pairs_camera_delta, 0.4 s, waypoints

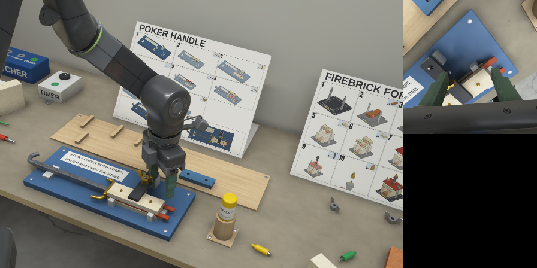R -91 111 1003, -10 80 59, 54 55 -64, 65. Base. Camera 772, 10 -80 -59

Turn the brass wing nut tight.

position x=-15 y=+8 z=-14 rotation rx=+1.3 ry=-11.0 rz=-8.4 grip=-1 | base forward=+0 left=+0 turn_left=+0.0
